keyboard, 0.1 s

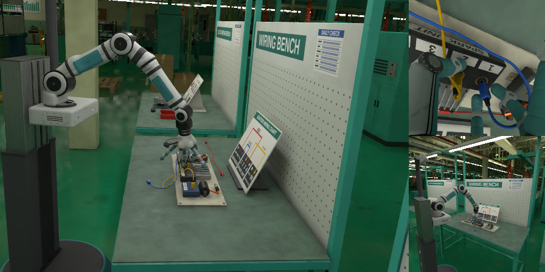R -47 648 1828, 9 98 17, 38 -19 90, 48, tips 0 -37 147, 113 -36 129, 17 24 146, -17 24 147, -112 -37 129. Base. Camera 1531, 2 27 96, 100 -6 0

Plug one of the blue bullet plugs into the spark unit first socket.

> a1 r1 s1 k2 j1 x2 thumb 0 1 0
